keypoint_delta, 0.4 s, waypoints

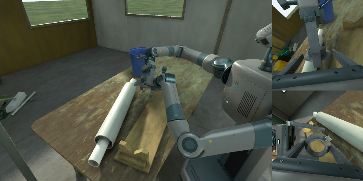R 57 526 882, -19 68 -71, -41 60 69, 107. L 55 530 885, -40 58 71, 89 42 16, 128. Camera 767, 0 53 85, 100 1 0

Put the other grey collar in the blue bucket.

R503487515493508508503495496 L519469457499502498500500499
